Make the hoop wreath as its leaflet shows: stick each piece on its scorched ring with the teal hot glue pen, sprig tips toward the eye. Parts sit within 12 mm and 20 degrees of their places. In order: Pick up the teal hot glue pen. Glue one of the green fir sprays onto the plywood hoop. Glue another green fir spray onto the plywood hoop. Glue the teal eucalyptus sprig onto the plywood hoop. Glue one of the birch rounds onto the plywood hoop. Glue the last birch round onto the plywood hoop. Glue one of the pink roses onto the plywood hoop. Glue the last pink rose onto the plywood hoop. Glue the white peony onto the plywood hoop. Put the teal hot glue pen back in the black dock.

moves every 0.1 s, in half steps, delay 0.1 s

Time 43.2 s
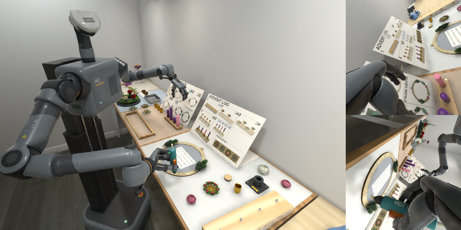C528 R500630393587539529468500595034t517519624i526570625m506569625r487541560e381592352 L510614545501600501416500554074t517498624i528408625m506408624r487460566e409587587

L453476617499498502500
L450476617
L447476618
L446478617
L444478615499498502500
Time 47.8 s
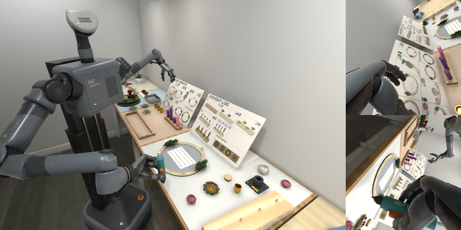C528 R489629379591539514485500599034t517519624i526570625m506569625r487541561e363593354 L488599595505600499414505550069t517496624i527410625m506411624r487460567e395590574

R547508557500498500500e546512502 L417568538488432486500t500496500i500503500m500502500r500500498
R552508561e552514504 L432570544486430485500t500501500i500501500m500501500r500500501
R552508564e552514507 L450570550484428485500t500501500i500501500
R551506563e551514508 L465570557482428487500t500501500
R547504560e551512508 L482568561480430487500
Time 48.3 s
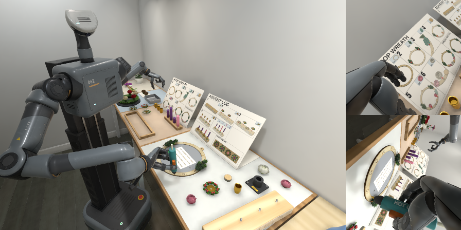C528 R501631394591539515484500599034t517519624i526570625m506569625r487541561e376597355 L468617605521598495403520487065t517494624i527412625m506413624r487460566e378604545

R542506554e547512510 L495568564477430488500e514526468
R530516537e535512513 L513568570474430488500e527524487
R518526523e522514514 L528566573474430488500
R510532513500498500500e512516514 L547566577472434487500
R506530509e509516514 L563564577473438490500
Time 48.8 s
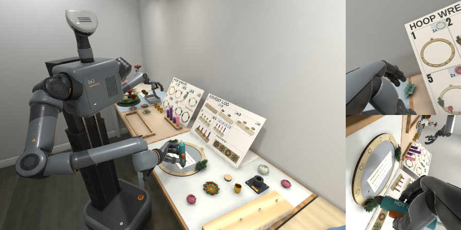C528 R511635406591539515484500599034t517519624i526570625m506569625r487541561e387600359 L469635622536593491434518427065t517494624i527413625m506413624r487460567e385613538

R504528505e504512511 L569558569476448492500
R500526503e501510508 L565550556482460494500
R498516499 L549542539488474496500
L530534523494486498500
L516520512
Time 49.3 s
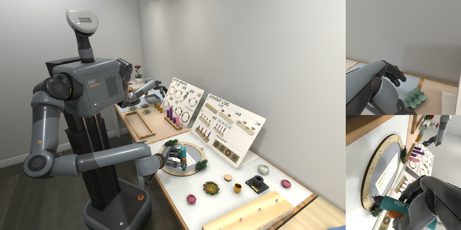C528 R512642407591539515483500599034t517519624i526570625m506569625r487541561e388603361 L484650638546588489471504404065t517494624i527413625m506413624r487460567e408621544

L508506503500498500500
hold
hold
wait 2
L499498502
hold
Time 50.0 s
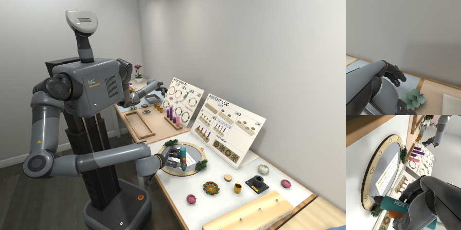C528 R512642407591539515483500599034t517519624i526570625m506569625r487541561e388603361 L486653639547588490474503404065t517494624i527413625m506413624r487460567e411621544

hold
L499500502
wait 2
Rt500515497i500494499m500494498r500500501 L508518496500498500500
Rt501523494i499490498m500490496r500501500 L516536492
Rt502531491i499486497m500486495r500500498 L520542493
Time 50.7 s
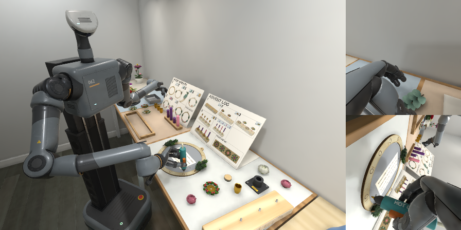C528 R512642407591539515483500599033t517520624i526570625m506569625r487541561e388603361 L487654639547588490474503403065t517494624i527413625m506413624r487460567e411622544

Rt503528492i499486497m500486495r500501497 L518534496
Ri499486496m500486495 L510518497
Rr500501498
Rm500488495
hold
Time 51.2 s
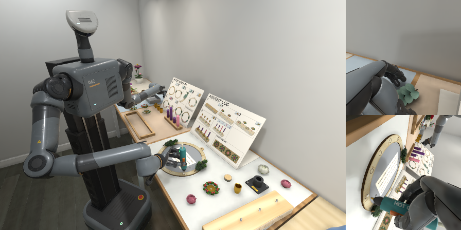C528 R512642407591539515483500599025t516525623i525567624m506566624r486543558e388603361 L490661638547588490475503403065t517494624i527413625m506413624r487460567e414623543

R500500500
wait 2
L500500500
Rt503522493i499490497m500490496r500500499 Lt500498500i500503500m500503500
R500498500t502517495i500492498m500492497 Lt500492500i499508500m500508500
R500496500t502513497i500494499m500494498 Lt500489500i499512500m500512500
R500494500t501511498i500495499m500495498 Lt500489500i499512500m500512500
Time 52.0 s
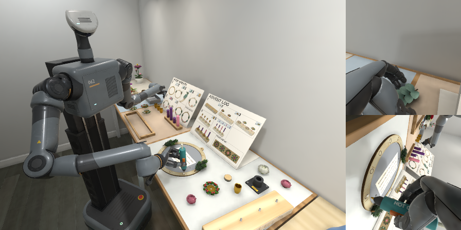C528 R512642407591539515483500599027t516524623i525568625m506566624r486543556e388604361 L490661638547588490475503403054t517489624i527418625m506418624r487460567e414623543

R500492500t501510498i500495499m500496498 Lt500491500i500505500m500505500
R497478500t500510498i500495499 Lt500502500i500503500m500500501
R494464505500498500500t500509498i500496499m500496499 Lt500499500i500501500m500502500r500500499
R478464519499490502500t500509499r500500501 Lt500499499m500503499r500500497
R462476534499480502500t501509499m500496499r500499502 Lt500496499i500502500m500504499
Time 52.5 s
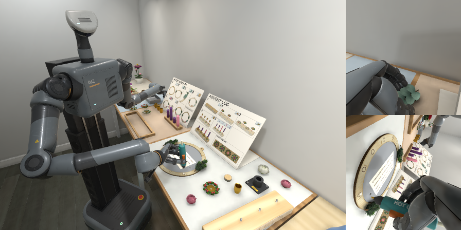C528 R511636408590540517482500598032t516520624i526570625m506568625r486543556e388602360 L490661638547588490475503403041t517484624i526427625m506425625r487459566e414623543

R442484551499470502500t501509499e486490492 Lt500496499r500500497
R429486565500464503500m500496499r500499502e486492492 Li500502500r500500497
R428486566502464501500i500496500e488496496 Lt500496500
R436486559501466498500t500509499r500500502e491500498 L499498502m500504500
R450488547502472497500i500496499e494502501 L496488502i500502500
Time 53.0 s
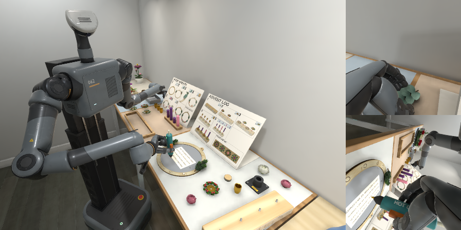C528 R494632424582541541455500589033t517519624i526570625m506569625r487542559e384600358 L490661638547588490475503403038t517482623i526428625m506426625r487459562e414623543

R466492532502482497500 L492476501
R482494517501490498500 L483464502
R494498505r500499501 L475456504
L475458504
L480468503t500495500i500502500m500504499r500499500
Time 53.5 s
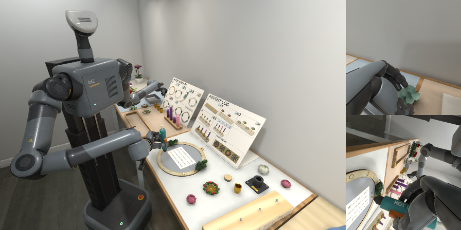C528 R488630430577539551445500584033t516519624i526570625m506569626r487541561e383600358 L486653639547588490475503403037t517482624i526430625m506427625r487459561e411622544

L490484503
L498496503500500500500
L500500500t500496499m500503499
Lt500497499i500500499
L500496500m500502499r500501501
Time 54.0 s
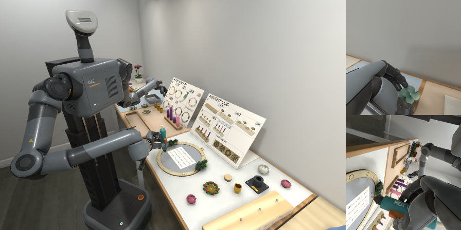C528 R488630430577539551445500583033t516519624i526570625m506569626r487541561e383600358 L484650639547588490475503403036t517482624i526431625m506428625r487459561e409621544

L500472500t500498500r500501502
L500444500t500496500i500501500
L497422500m500503499
L491414498502504501500t501495499r500500499
L480420490508514503500i500502500
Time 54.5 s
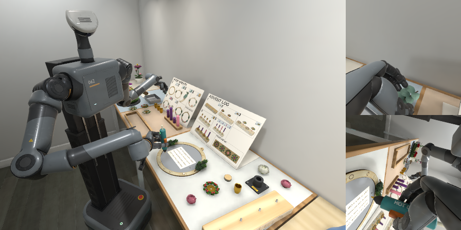C528 R488630430577539551445500583033t516519624i526570625m506569626r487541561e383600358 L484637639546588491475503403035t517481624i526430624m506428625r487460563e408620547

L474428478512524504500
L481426458515536506500t500496500r500499499
L498418439518544509500
L519416417519552512500
L538420401518556513500t500497500i500501500
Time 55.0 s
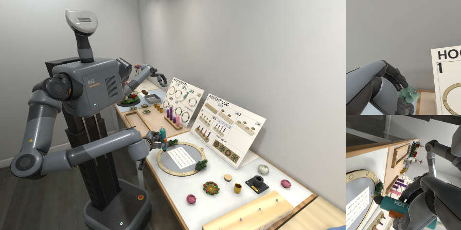C528 R488630430577539551445500583033t516519624i526570625m506569626r487541561e383600358 L480616629538592491447514416034t517481624i526431625m506429624r487459562e398615550

L550428393516558512500t500498500m500502500
L555438389514558511500r500501501
L556446387513560510500t500498500i500499500r500501502
L558450386513560510500t500499500
L558456381511562508500r500500502
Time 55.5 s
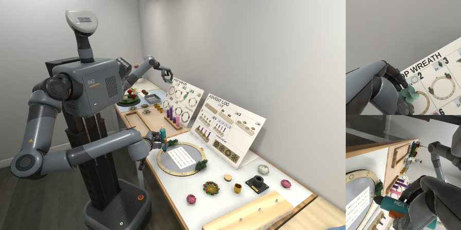C528 R488630430577539551445500583033t516519624i526570625m506569626r487541561e383600358 L493599600523597489411516457035t517481624i526431625m506429625r487460563e395608559

L558462379510562510500
L555466376508562509500
L554470373507562508500
L553474372506562509500r500500501
L550480373504562508500m500501500
